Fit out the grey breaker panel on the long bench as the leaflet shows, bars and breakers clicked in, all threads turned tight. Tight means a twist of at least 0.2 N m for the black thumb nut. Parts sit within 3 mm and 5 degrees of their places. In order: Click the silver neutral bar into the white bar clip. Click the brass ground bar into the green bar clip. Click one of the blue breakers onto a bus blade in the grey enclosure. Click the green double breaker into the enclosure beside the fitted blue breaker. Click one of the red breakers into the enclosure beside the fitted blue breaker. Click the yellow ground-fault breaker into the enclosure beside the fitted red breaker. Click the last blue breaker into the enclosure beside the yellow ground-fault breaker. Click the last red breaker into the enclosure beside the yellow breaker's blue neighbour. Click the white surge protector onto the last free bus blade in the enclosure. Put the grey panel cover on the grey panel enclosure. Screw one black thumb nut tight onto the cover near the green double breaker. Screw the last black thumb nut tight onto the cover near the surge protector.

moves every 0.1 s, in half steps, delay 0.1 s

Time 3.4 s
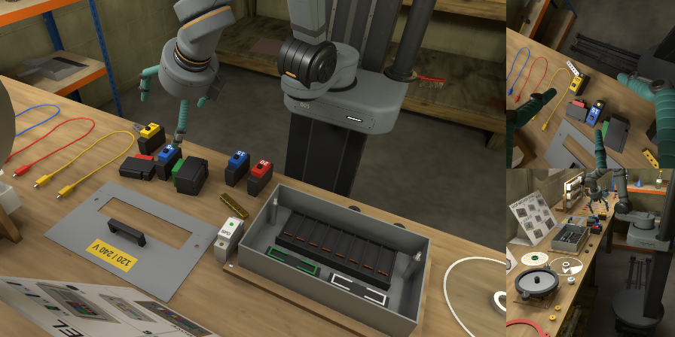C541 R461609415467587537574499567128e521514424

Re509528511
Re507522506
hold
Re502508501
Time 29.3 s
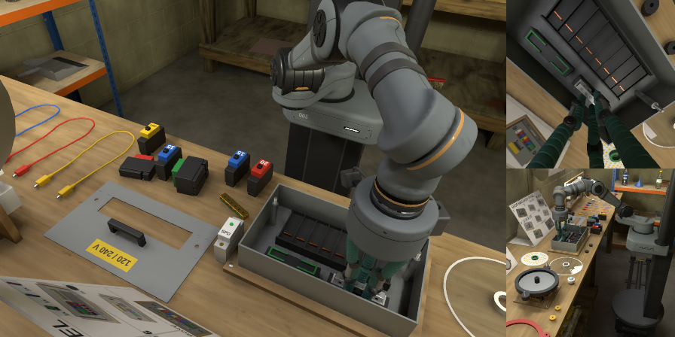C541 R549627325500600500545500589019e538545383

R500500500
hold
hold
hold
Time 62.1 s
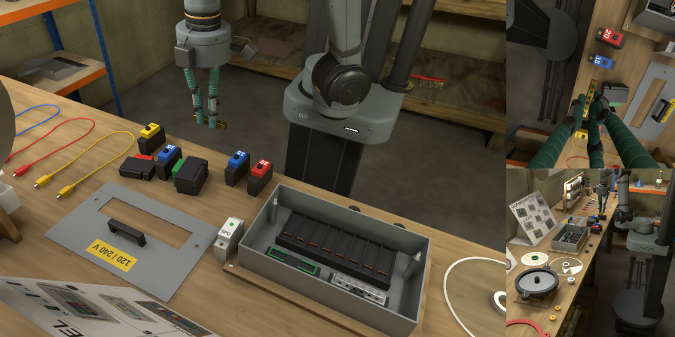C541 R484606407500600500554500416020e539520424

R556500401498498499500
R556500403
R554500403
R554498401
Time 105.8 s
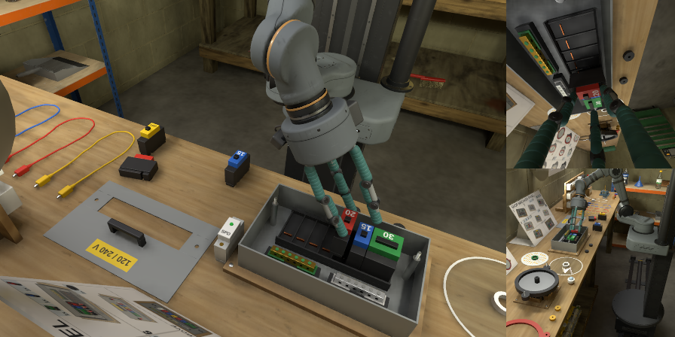C541 R548611348546586477501526597051e522522418

R498500499
hold
R503502497
R508504494501500498500
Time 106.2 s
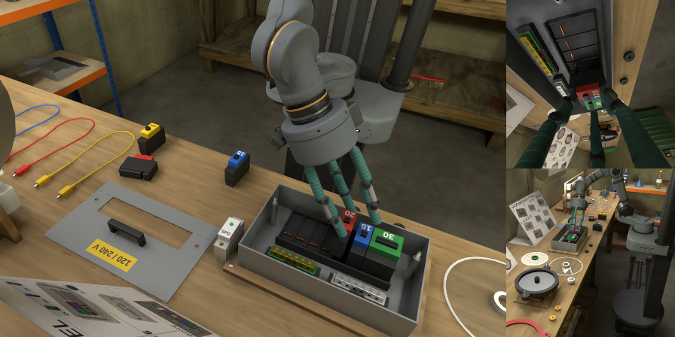C541 R548611348546586477501526597051e522522418

R508508494
R503512497
R500512500
R499510502
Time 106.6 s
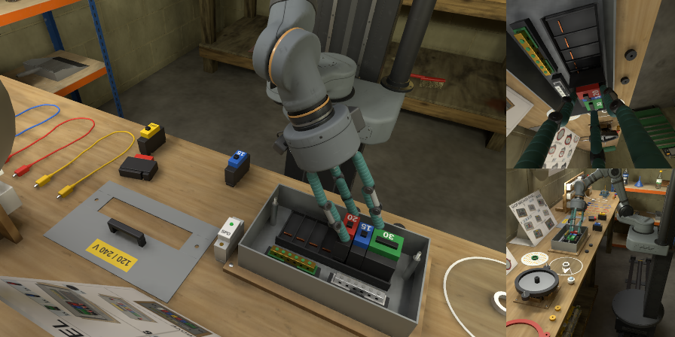C541 R549613347546586477501526597051e522522416

R499510502
R500510500
hold
R500504500
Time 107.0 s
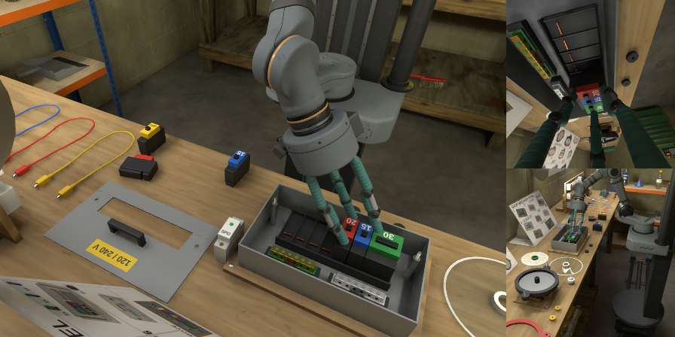C541 R550615347547585477501526597051e522523415

hold
hold
R500510500501500502500
R500516500
R500522500
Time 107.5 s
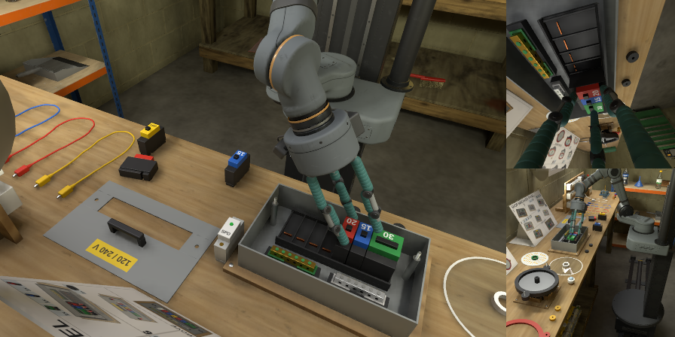C541 R550615347546586477501526597051e522523415

R498526499503498503500
R498530499
R498532499
hold
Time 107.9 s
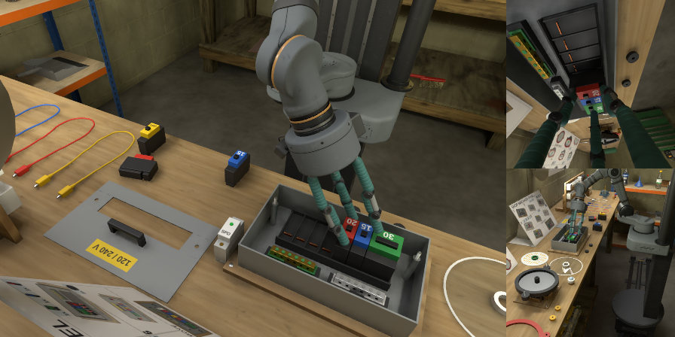C541 R550616347545586477501526597051e522523415

hold
R498522499
R498512499502498501500
R498504501501500498500
R498498501
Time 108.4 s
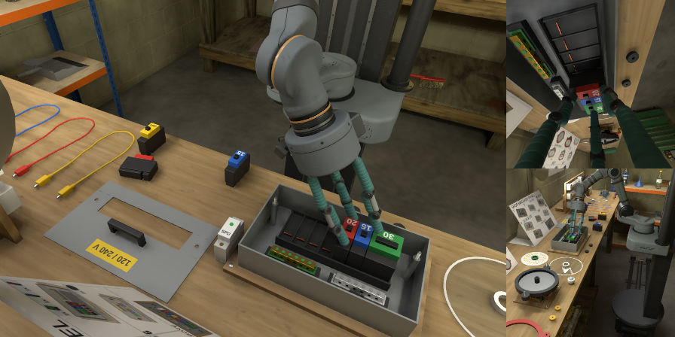C541 R550616347545586477501525597051e522523415

hold
R498496501
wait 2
R498498499501498498510
R499500498
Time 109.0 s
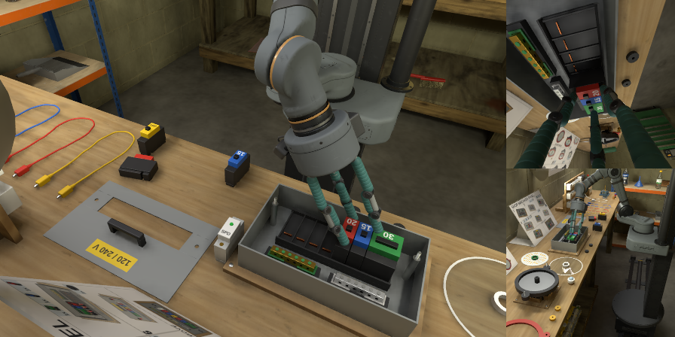C541 R550616347546586477501526597051e522523416

hold
R500502500502500501500
R502502501
hold
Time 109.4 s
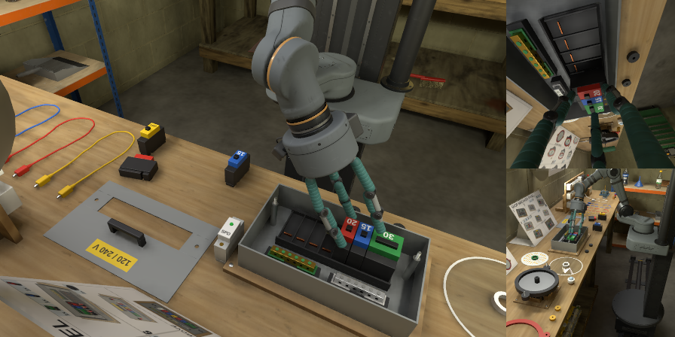C541 R549616346547586477501525597062e522523415

hold
hold
R493480504
R483458510502502501500
R462448525509508507500
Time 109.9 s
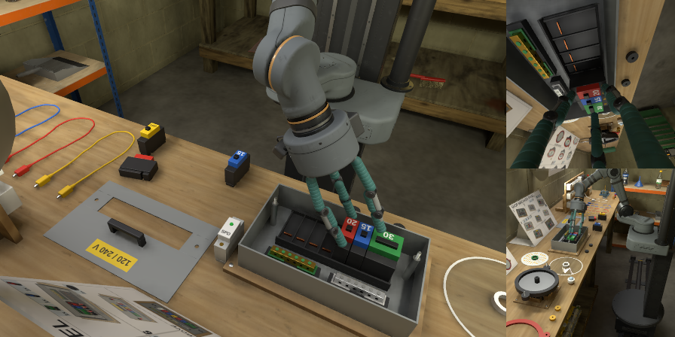C541 R549614347546586477501525597062e522523416

R445452541515516512500
R429470553520520518500
R417492562520522518500
R411502567520522518500
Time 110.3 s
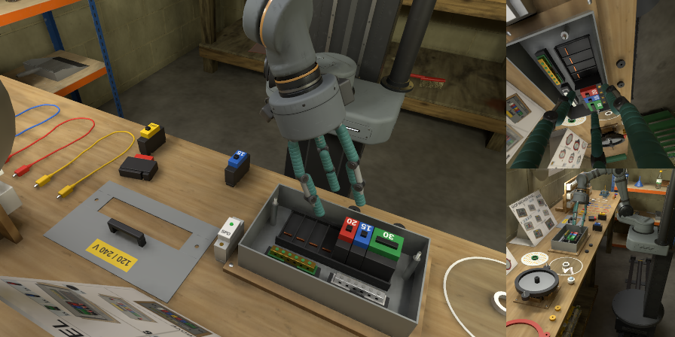C541 R538604355537591481509517598062e522520424

R408504570520522518500
R411502569519522520500
R411502569517522519500
R411502569517522521500
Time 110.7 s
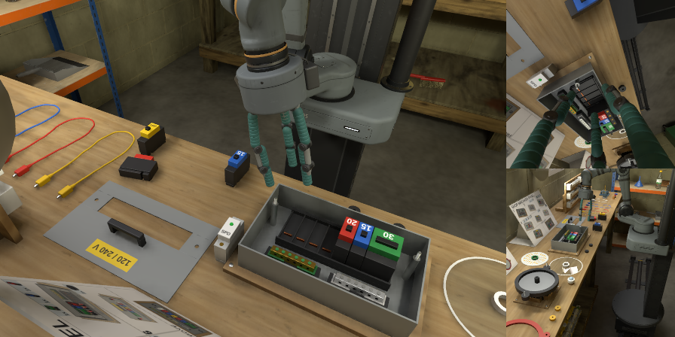C541 R519605369522597489524506597061e520518433

R411502569517524521500
R411502569515524523500
R411502569515522523500
R409502568513522522500
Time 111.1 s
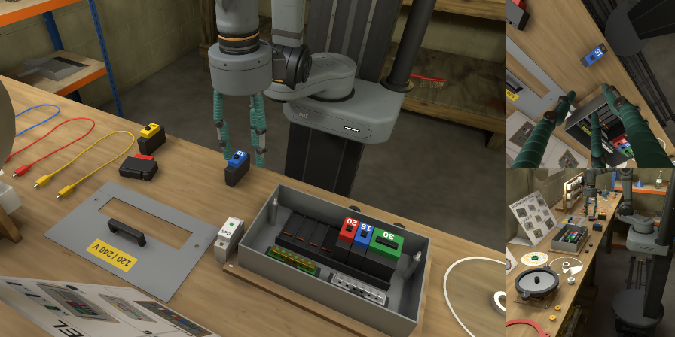C541 R500605384506600497540501592062e519518439

R409502568513524522500
R411500569510524524500
R411500569510522525500
R410500571510522525500
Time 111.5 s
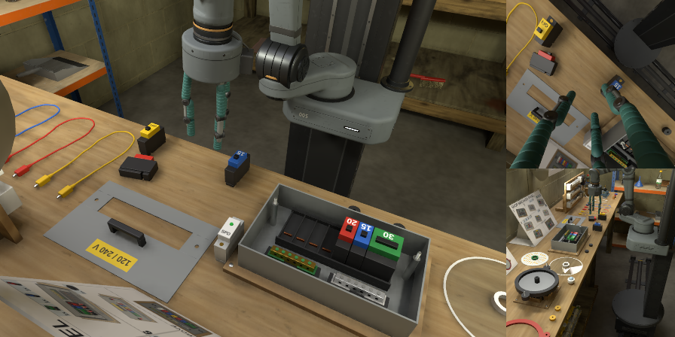C541 R481605398490599505555501583061e518518444

R411500569508522525500
R411500567506524524500
R411500567505522526500
R413506567505522526500
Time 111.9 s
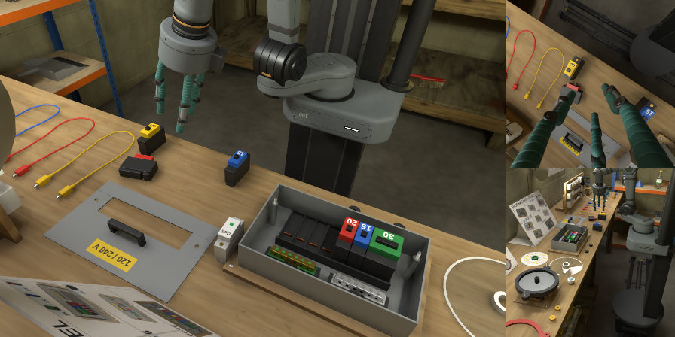C541 R462605413475596513568508573062e517518448

R418516563505522528500
R445532541505522528500
R475542516503518526500
R494528500502510517500
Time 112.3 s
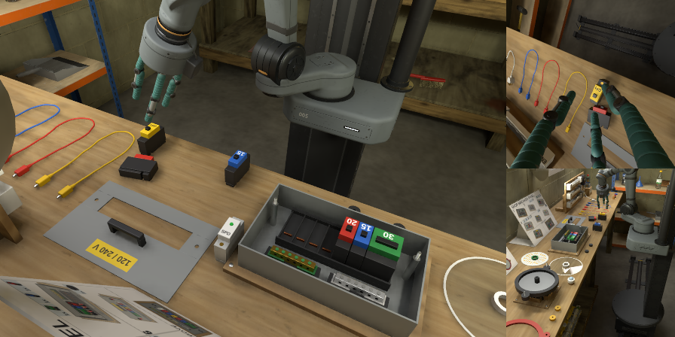C541 R446608426460589521576520562062e515518447

R501510498
R500502500499500502500
hold
hold
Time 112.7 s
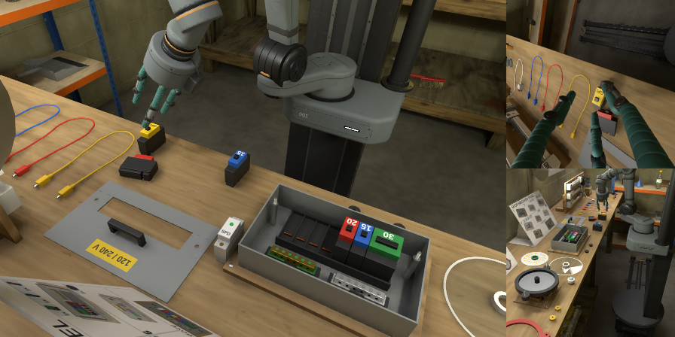C541 R445612426454586524577525558062e515518445

hold
hold
R501504496
R500510492
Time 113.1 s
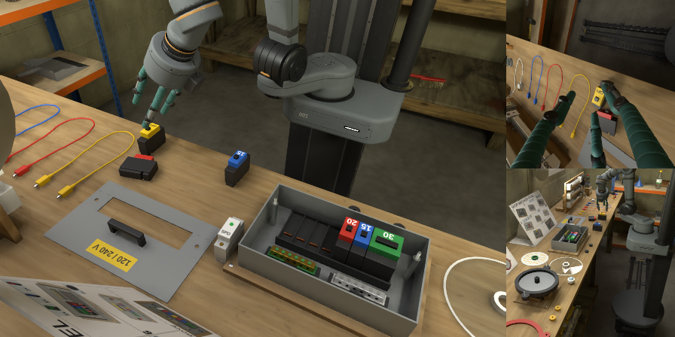C541 R445612426454586524577526558062e515518445

R495518495
R491522504
R487528509
R485528508
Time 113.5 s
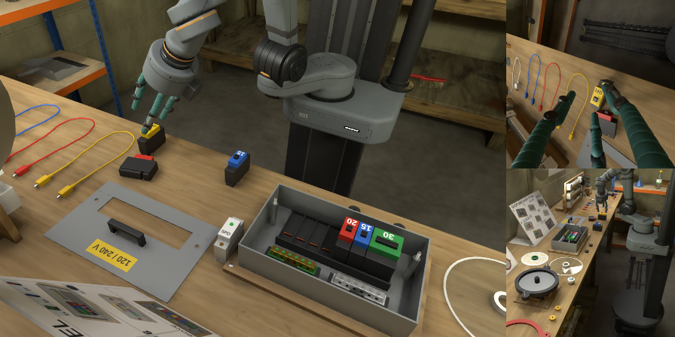C541 R444616425454586524577525558062e512518442

R486526506
R488520505
R493512504
R495506503
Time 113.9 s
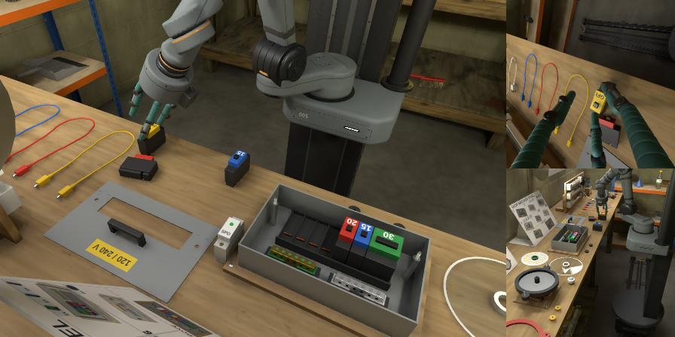C541 R441621427454586524577525558062e508519440

hold
R500500500
R500500500500500500480
hold
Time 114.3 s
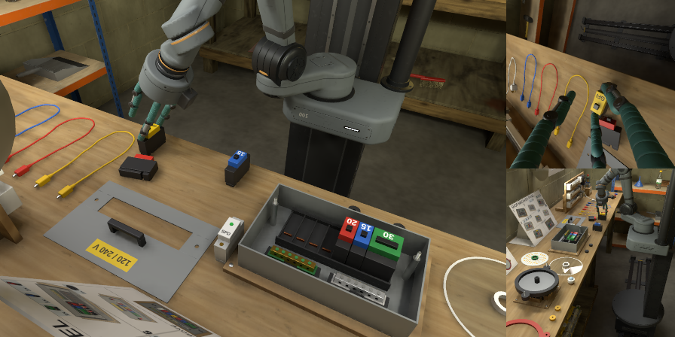C541 R440622427454586523577525558061e507519440

hold
hold
hold
hold
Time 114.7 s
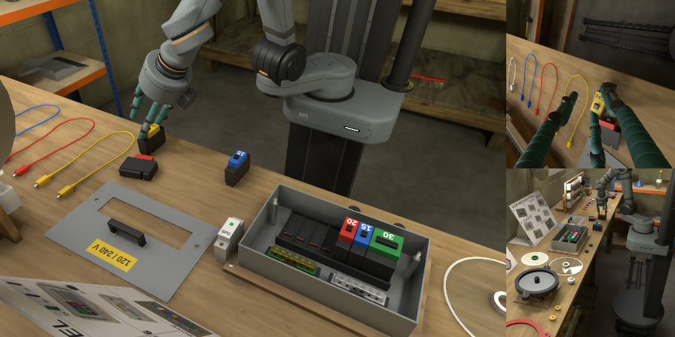C541 R440622427454586523577525558052e507519440

hold
hold
hold
hold
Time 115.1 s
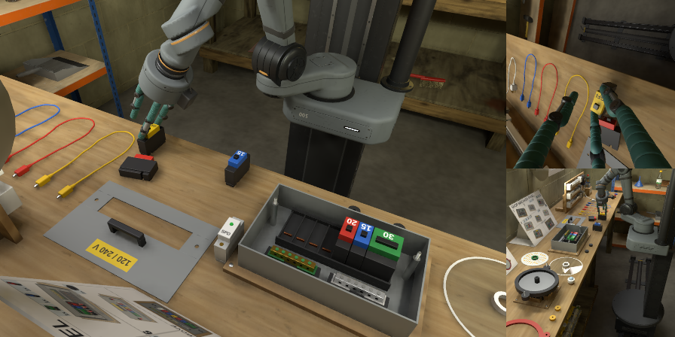C541 R440622427454586524577525558051e507519440

R500478500
R500452500
R502422501
R504404499
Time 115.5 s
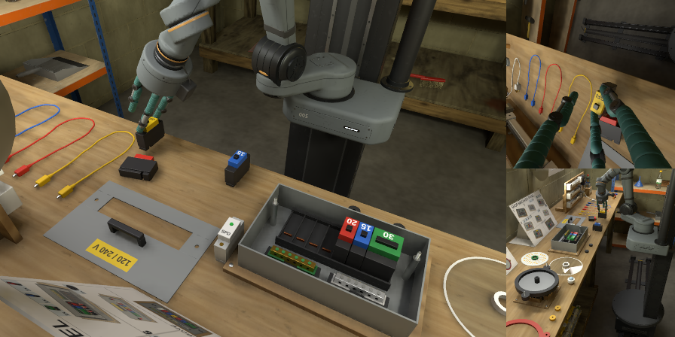C541 R440615427454586523577525558051e510519442

R515400490
R529410479
R552440460
R572472443500500500500
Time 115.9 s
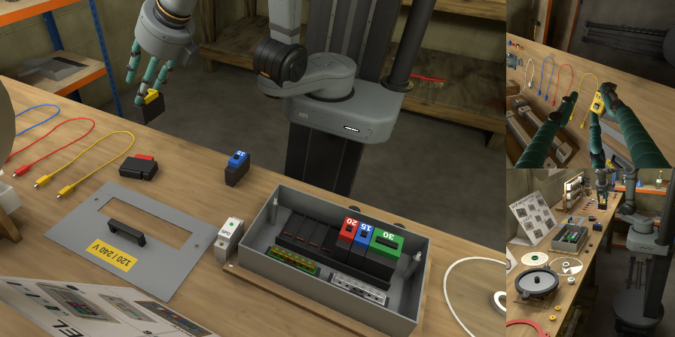C541 R445595424454586523577526558051e518517448

R583492434
R585500434
R584502436
R584500436
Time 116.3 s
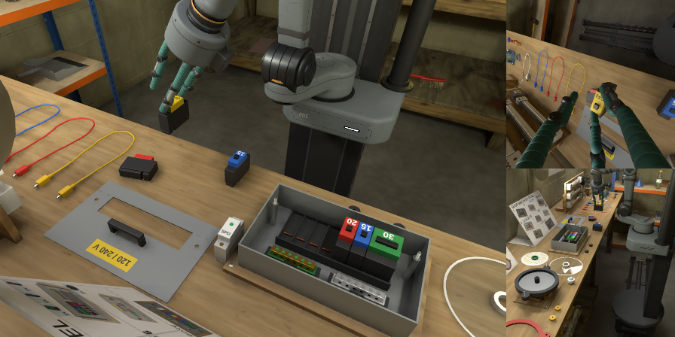C541 R462593410453585523577526559051e525517444

R585500434
R585500434
R584502436
R584502436
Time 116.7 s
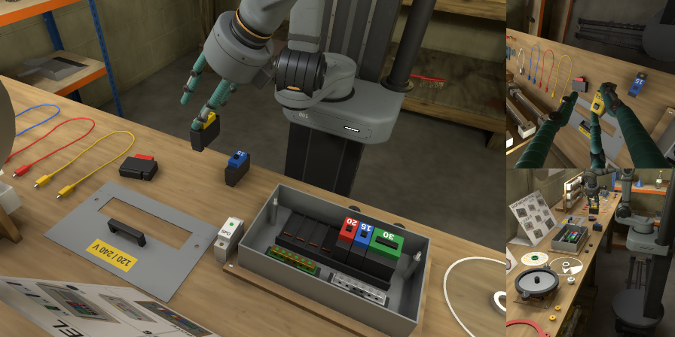C541 R483593394454585523577526558051e531517434

R585500434
R585500434
R584500436
R584500436
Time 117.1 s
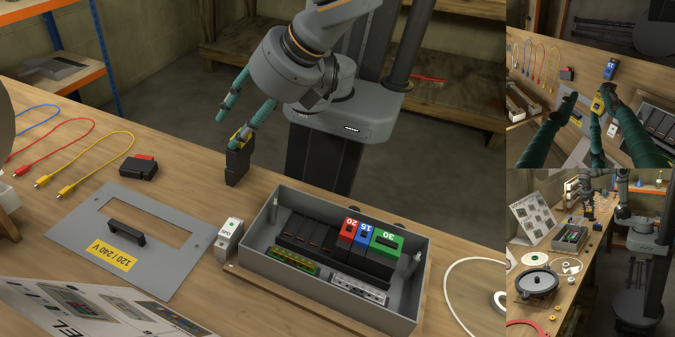C541 R499593382454585524577526558051e536518425

R582500435
R582500435
R584500436
R584502436
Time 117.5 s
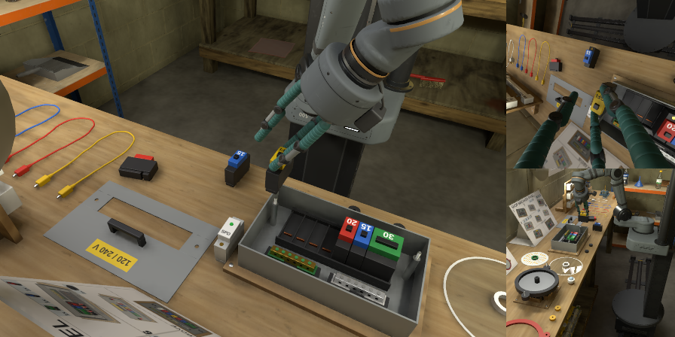C541 R520593366454585524577526558051e547521407

R582508435498500499500
R577518440
R555550457
R532578474
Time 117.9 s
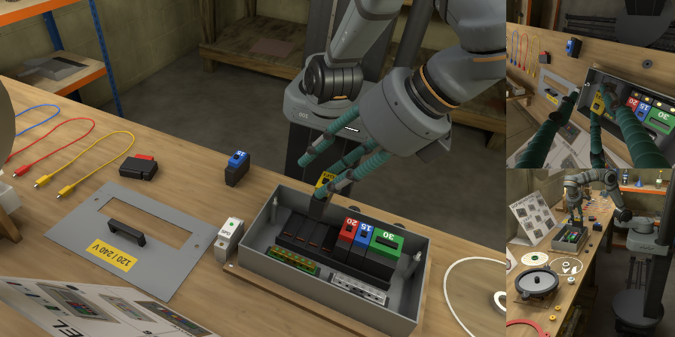C541 R535596355454585524577526558051e555526397

R511576489
R502558499499500498500
R499530502
R499508502
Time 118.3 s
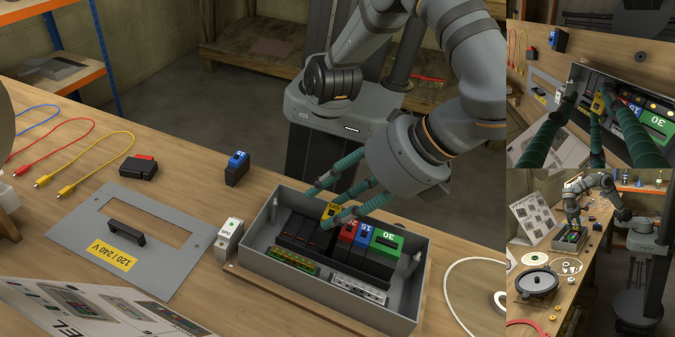C541 R537611353453585524577526558051e558530391

R499500502
hold
R501500498
R509502496
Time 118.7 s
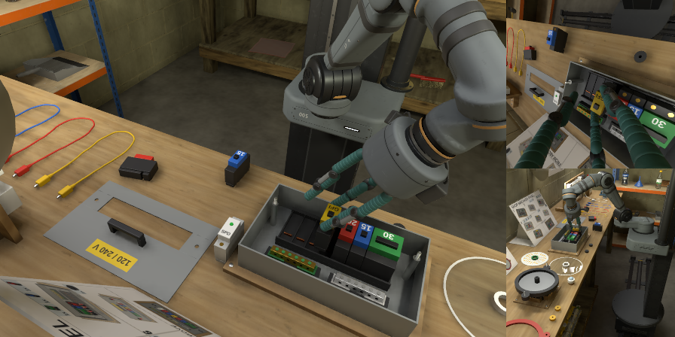C541 R537611353454586523577526558051e557530391

R516504494502500501500
R514508495
R505510497
R498512499
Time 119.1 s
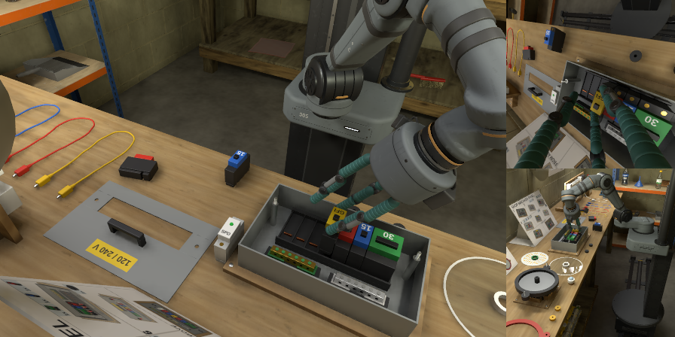C541 R540613352453585524577526558051e559531389

R498512499
R500510500
R500510500
hold
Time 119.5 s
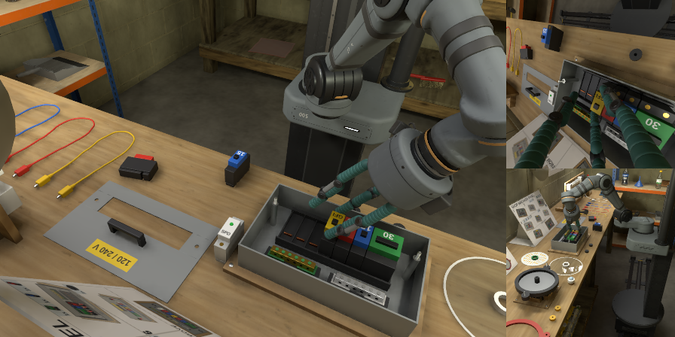C541 R540615352454585524577526558051e559531388

hold
R500508500
R500512500
R500516500
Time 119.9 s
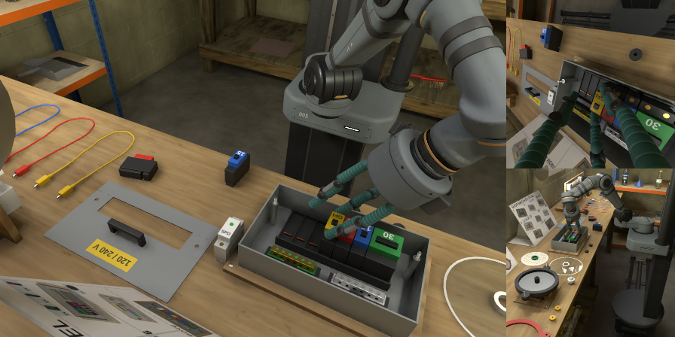C541 R540615352454585524577526558051e559531388

R500520500
R498520499
R498522499501498498500
R498524499
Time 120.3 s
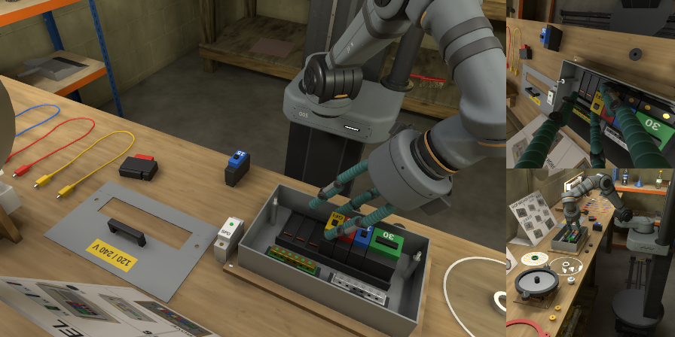C541 R540616352454586523577526558051e559532388

R498522499
R498516499
R500508500
R500502500
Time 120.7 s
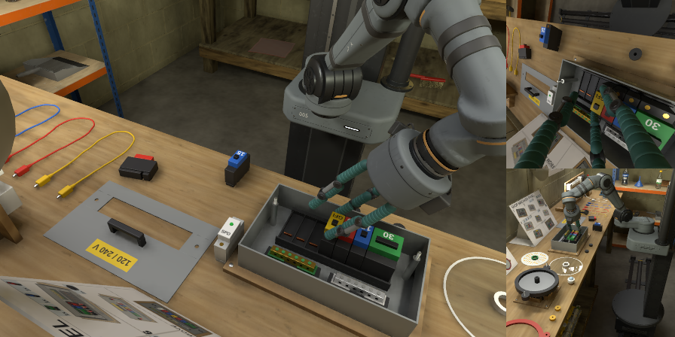C541 R540616352454586523577526558051e559532388

R500496500502500501500
hold
hold
R498498499502500501510
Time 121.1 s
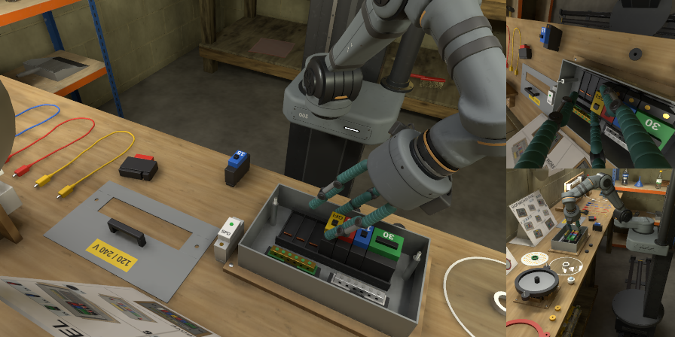C541 R540616352454586523577526558051e559531389

hold
R499498498
hold
hold
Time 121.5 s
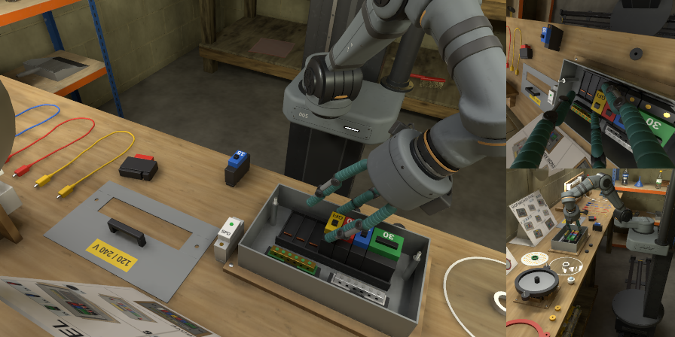C541 R539615352454585524577526558062e559531388

hold
R503480503
R502462509
R478466535
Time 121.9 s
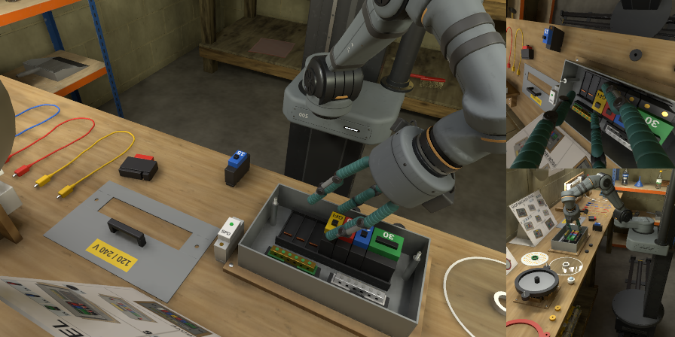C541 R540612352454585524577526558062e559531388

R448482567
R432494583500502500500
R431498585
R432500583
